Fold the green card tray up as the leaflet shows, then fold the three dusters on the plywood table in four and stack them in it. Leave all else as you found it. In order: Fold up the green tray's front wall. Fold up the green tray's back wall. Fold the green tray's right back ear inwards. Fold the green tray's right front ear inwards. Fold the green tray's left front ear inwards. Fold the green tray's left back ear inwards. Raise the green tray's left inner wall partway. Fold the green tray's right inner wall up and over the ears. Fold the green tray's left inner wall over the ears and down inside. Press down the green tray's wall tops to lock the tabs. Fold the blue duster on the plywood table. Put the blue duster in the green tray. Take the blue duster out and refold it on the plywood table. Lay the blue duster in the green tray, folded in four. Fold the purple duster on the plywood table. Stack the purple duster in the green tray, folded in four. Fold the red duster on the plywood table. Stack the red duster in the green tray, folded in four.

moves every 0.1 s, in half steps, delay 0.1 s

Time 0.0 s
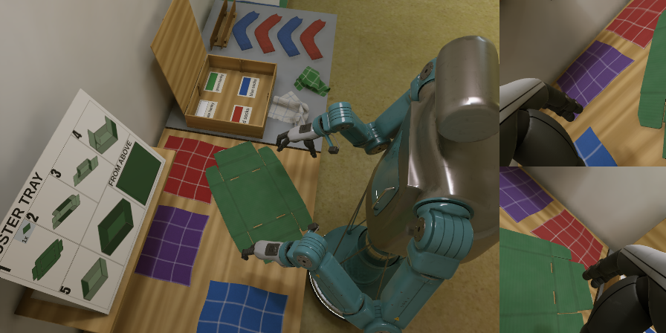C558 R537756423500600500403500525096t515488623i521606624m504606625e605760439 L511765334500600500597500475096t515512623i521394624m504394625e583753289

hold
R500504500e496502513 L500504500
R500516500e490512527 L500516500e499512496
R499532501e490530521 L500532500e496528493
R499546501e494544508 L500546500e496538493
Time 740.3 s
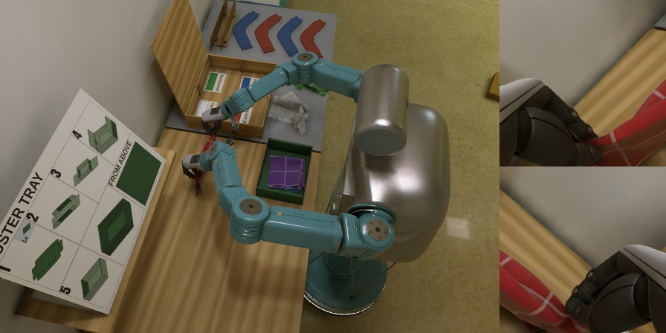C558 R464782462495600501403495525000t514549621i523551624m504554625e548738500 L452782416495600501597505475000t515463625i522451625m502453625e499712342

R527522493e514508514 L527522493500500503500
R527522493500500503500 L527522493501500504500
R527522493500500503500 L525524494
R525526494500500503500 L525526494500500503500
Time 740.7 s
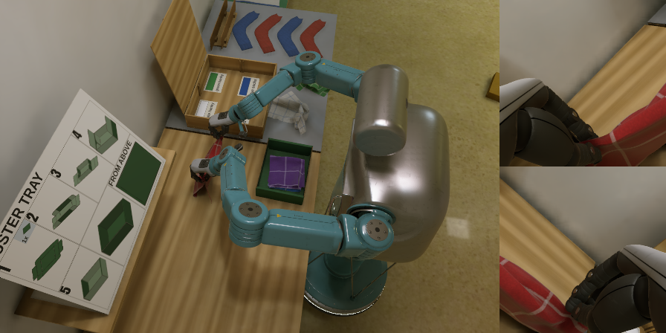C558 R470787460492600501403492525000t514549621i523551624m504554625e551740503 L458787414492600502596508475000t515463625i522451625m502453625e498712340

R523526494501500504500 L525526494500500503500
R521526493 L523524494501500504500
R514516497 L513516496
hold
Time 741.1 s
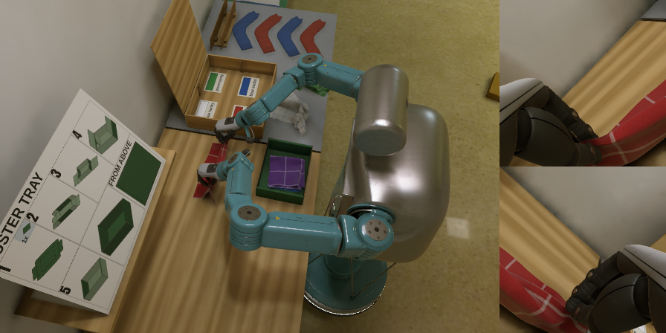C558 R475792459490600502404490525000t514549621i523551624m504554625e554744505 L463792413490599503596510475000t515463625i522451625m502453625e498715339

hold
L500500500
hold
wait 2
R508508497501500501500 L507508499
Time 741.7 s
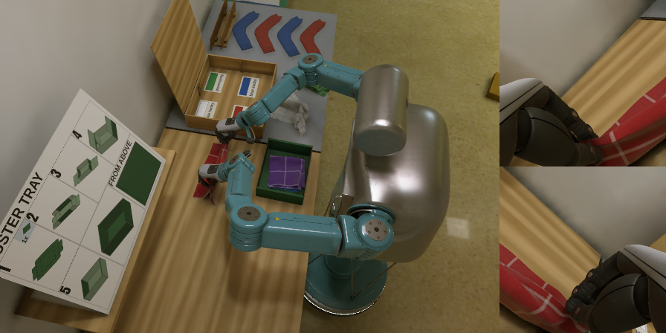C558 R475792459490600502404490525000t514549621i523551624m504554625e555744505 L463792413490599503596510475000t515463625i522451625m502453625e498716339

R516518496500500503500 L516518496501500501500
R520522494500500503500 L520522494500500503500e500508503
R520522494 L521522496500500503500
R521520496501500501500 L521520496
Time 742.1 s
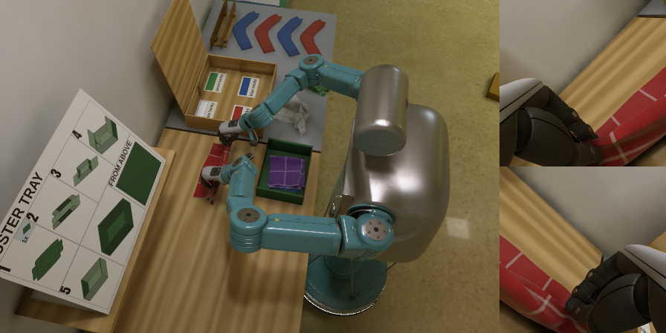C558 R477794459489599502404489525000t514549621i523551624m504554625e556746505 L465794412489599503596511475000t515463625i522451625m502453625e498717339

R521522496500500503500 L520522494501500501500
R520520494500500503500 L520520494
R520520494501500501500 L521520496500500503500
R521522496503500503500 L520520494501500504500
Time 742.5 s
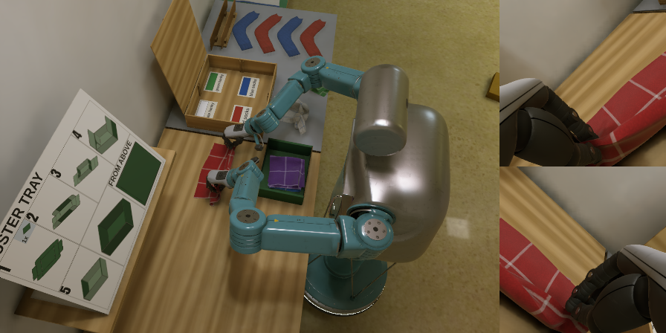C558 R481799457487599503404487525000t514549621i523551624m504554625e559749506 L470799411488599504596513475000t515463625i522451625m502453625e498720339

R521522496501500504500 L520522494501500504500
R521520493500500506500e510508504 L520522494500500506500
R520518494 L521518496e501512510
L514510497e500504506
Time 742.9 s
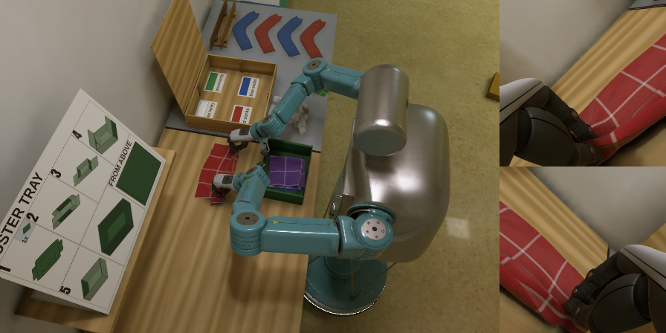C558 R485803456485599504404484525000t514549621i523551624m504554625e561751507 L473803410485599504596516475000t515463625i522451625m502453625e498724339

R506504500 L504504499e500500503
hold
R500500500
hold
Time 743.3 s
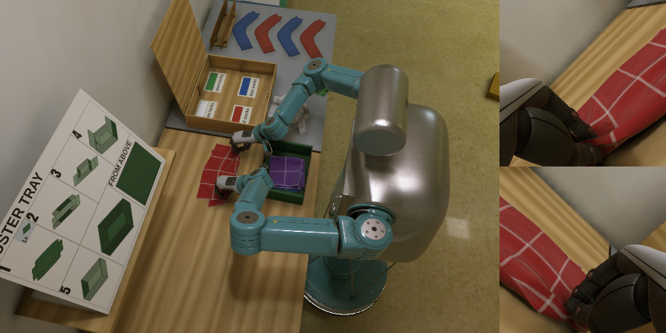C558 R487805456484599504405483525000t514549621i523551624m504554625e562752507 L475805410484599504595517475000t515463625i522451625m502453625e498724339

Rt504513493i497489495m501493496 Lt503470487i497517492m502506496
R499498499t502498500i498500499m500502499 L500498500t502487494i499500499m501495499
R500496500501500501500t501479504i499513501m500512500 L500496500t501508499i499486501m500481502
R500496500t501474504i500515501m500515500 L500496500t500515499i499484500m501482501
R500496500500500500500t502477503m500514501 L500496500t500519500i499480499m502486500
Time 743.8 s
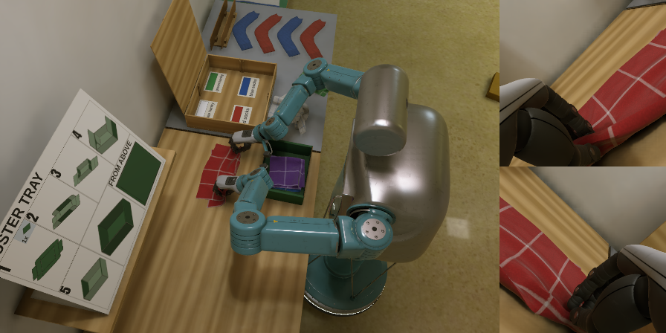C558 R487805456483598504405483525005t515540623i522557624m504560625e562752507 L475805410484599504595517475005t515463624i521444626m503442625e498724339

Ri499510501 L500496500t500512500i500487499m502490499
R500496500t500496500 L500496500t500504500i500494500m501494500
R500496500i499504500 L500496500
R499496501 L500496500
